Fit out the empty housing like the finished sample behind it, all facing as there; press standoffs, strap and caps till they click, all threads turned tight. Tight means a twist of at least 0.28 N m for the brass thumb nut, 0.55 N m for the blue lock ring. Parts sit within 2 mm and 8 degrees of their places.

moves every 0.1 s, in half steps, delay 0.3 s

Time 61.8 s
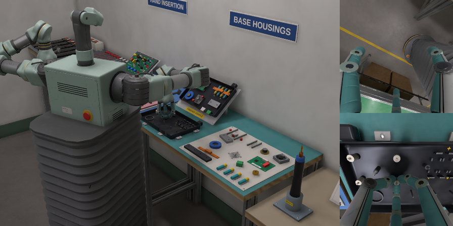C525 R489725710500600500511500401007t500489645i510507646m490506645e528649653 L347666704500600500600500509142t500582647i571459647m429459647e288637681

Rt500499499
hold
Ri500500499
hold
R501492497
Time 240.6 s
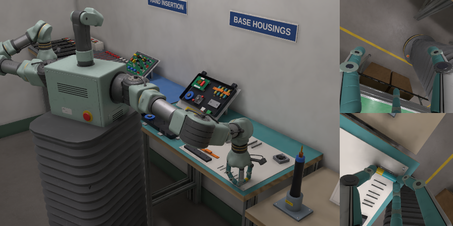C525 R562726563503600502420504441034t500443648i506505647m491505647e517641512 L347665704500600500600500509142t500582647i571459647m429459647e289637681

R498474501500498500500
R497454507500492500500
R491442517500482500500e499480498
R483440545499468498500e511480510
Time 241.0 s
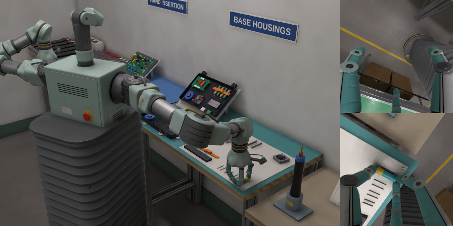C525 R562724563503600502420504441034t500443648i507505647m492505647e517640512 L347665704500600500600500509142t500582647i571459647m429459647e289637681

R472452578497454499500e533486524
R464472603497444499500
R460486613498438501500
R460496615498434501500
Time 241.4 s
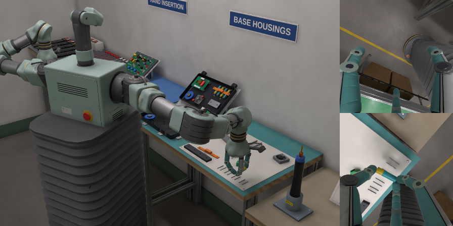C525 R559714571503600502432504427034t500443648i507505647m492505647e519636514 L347665703500600500600500509142t500582647i571459647m429459647e289637681

R458498616498428501500
R458498616497426499500
R458498616497422499500
R458498616498420501500
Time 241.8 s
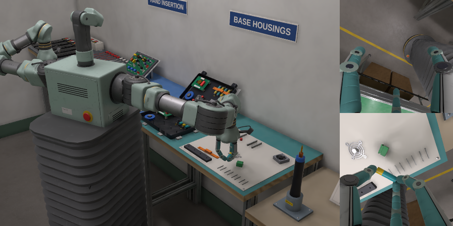C525 R552712593502600501468502405034t500443648i507505647m492505647e533636526 L347665704500600500600500509142t500582647i571459647m429459647e289638681

R458498616498418501500
R460496615499418503500
R460496615499416503500e551516628
R460498615500414500500e542510631
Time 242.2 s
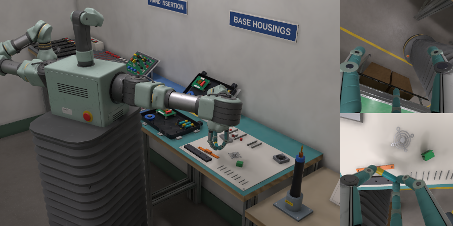C525 R543713617501600500526500403034t500443648i507505647m492505647e547639546 L347666704500600500600500509142t500582647i571459647m429459647e289638681

R460496615500414500500
R459498614500416500500
R460498615499416503500
R458498616501416502500
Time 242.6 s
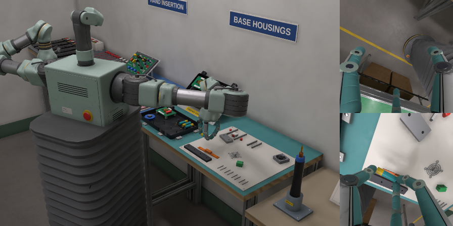C525 R536713639500600500573500432034t500443648i507505647m492505647e555641570 L347666704500600500600500509142t500582647i571459647m429459647e288637681

R458496616501418502500
R460496615501422502500
R460496615501424502500
R459498614501426502500
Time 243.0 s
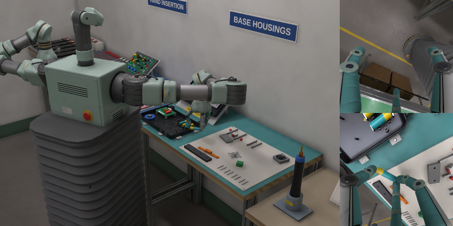C525 R529713659499600499596501473034t500443648i507505647m492505647e556642595 L347666704500600500600500509142t500582647i571459647m429459647e288637681

R459498614501430502500
R460500615501434502500
R462504611501440502500
R466516595501450502500
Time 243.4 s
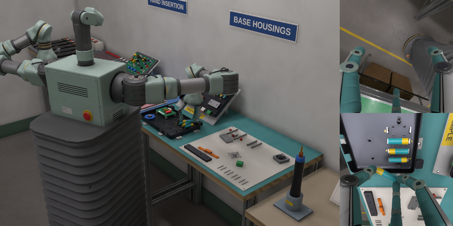C525 R521712681498600498598502521034t500443648i507505647m492505647e551640618 L347666704500600500600500509142t500582647i571459647m429459647e288637681

R474530574503460501500
R484538543503472501500
R494534517503484501500
R501522502
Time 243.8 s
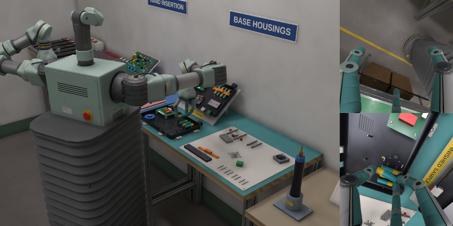C525 R515716700498600498585503552034t500443648i507505647m492505647e542641637 L347666704500600500600500509142t500582647i571459647m429459647e288637681

hold
R501500497
R499496498500500500500
hold
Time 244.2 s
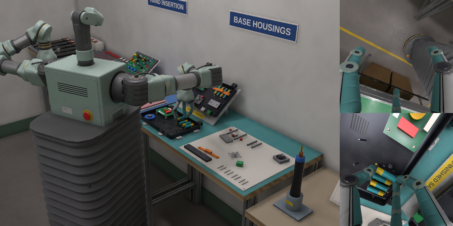C525 R514721702497600498581503558034t500443648i507505647m492505647e540644639 L347666704500600500600500509142t500582647i571459647m429459647e288637681

hold
hold
hold
R501498495
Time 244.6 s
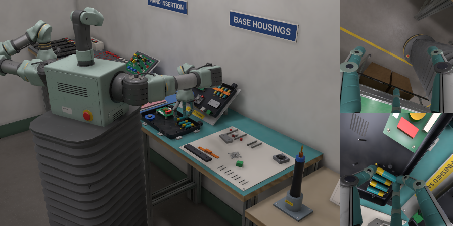C525 R514721702497600498581503558034t500443648i507505647m492505647e540644639 L347666704500600500600500509142t500582647i571459647m429459647e288637681

R503498493
hold
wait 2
R499498498498498501500
R499500498499496503500
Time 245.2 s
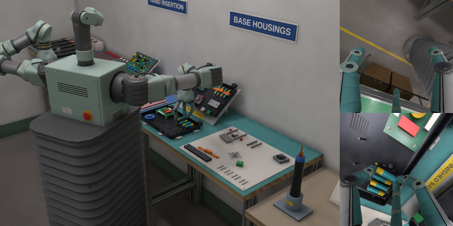C525 R514721702497600498581503558034t500443648i507505647m492505647e541644639 L347666704500600500600500509142t500582647i571459647m429459647e288637681

R499506498499496503500
R501512497
R501514497
R501512497
R502508499
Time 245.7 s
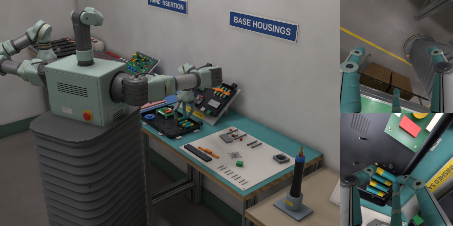C525 R514722702496600497580505560034t500443648i507505647m492505647e540645639 L347666704500600500600500509142t500582647i571459647m429459647e288637681

R503502501
Rm501499499
hold
hold
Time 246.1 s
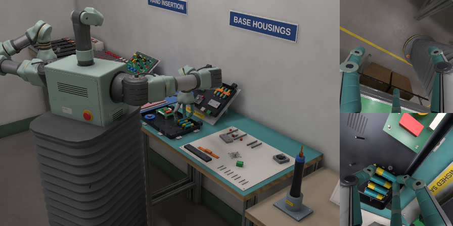C525 R514724702496600497580505560034t500442648i507504647m492504647e540646640 L347666704500600500600500509142t500582647i571459647m429459647e288637681

Ri500499499m500499500
Rt500495499
hold
Rt500495499i499499500
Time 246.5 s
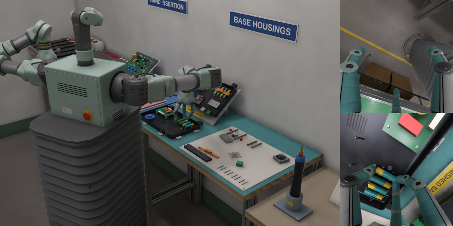C525 R514724702496600497580505560034t500442648i507504647m492504647e540646640 L347666704500600500600500509142t500582647i571459647m429459647e288637681

Rt500495499m500501500
Rt500497500i500500501
hold
Rt500499500
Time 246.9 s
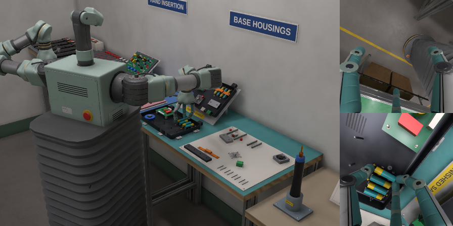C525 R514724703496600497580504560037t500436647i507503646m492503646e540646640 L347666704500600500600500509142t500582647i571459647m429459647e288637681

Rt500499500m499501501
Rt500498500
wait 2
R503498498t500498500
R503498498499502498500
R503496498t500498500
R504498500t500498500
hold
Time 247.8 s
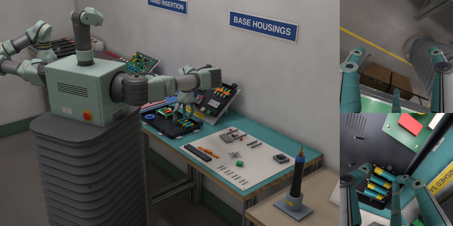C525 R515724703496600497580505560040t500432647i507503647m492503647e540646640 L347666704500600500600500509142t500582647i571459647m429459647e288637681

hold
hold
Rt500509501
hold
